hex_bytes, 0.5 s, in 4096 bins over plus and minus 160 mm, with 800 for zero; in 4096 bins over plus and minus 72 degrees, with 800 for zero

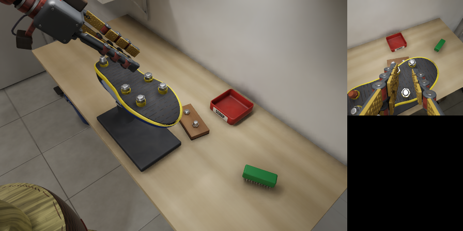R -95 327 445, 63 75 19, 30 -1 -96, 27. Camera 632, 0 75 66, 100 1 0

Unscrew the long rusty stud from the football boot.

57B3356C4801807803CBE
